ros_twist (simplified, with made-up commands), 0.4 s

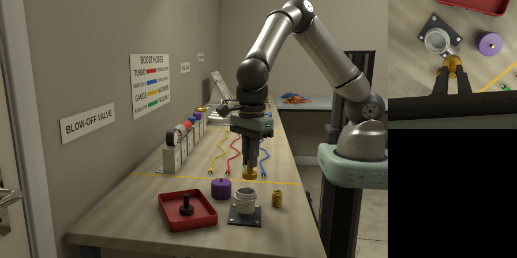R 368 -363 130, 0 0 -100, -71 -71 0, 14. Base. Camera 1145 -349 400, -95 -20 -23, -20 98 -1

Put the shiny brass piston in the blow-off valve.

twist: {linear: {x: 0.114, y: -0.015, z: -0.005}, angular: {x: 0.00, y: 0.00, z: 0.00}}
gripper: {position: 0.008}
cmd_vel: {linear: {x: 0.000, y: 0.000}, angular: {z: 0.000}}
